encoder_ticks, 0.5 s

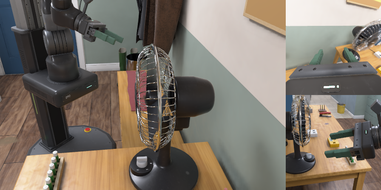R joints 24 -1 118 91 39 58, 452 -21 312, 89 29 -34, 38 -89 23, 70. Torso joints 383. Camera 1060 -638 585, -53 68 -50, 79 62 0
2325,2035,3388,3078,2496,2705,70,383

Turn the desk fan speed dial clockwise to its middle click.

2450,2249,3242,2944,2651,2694,48,383
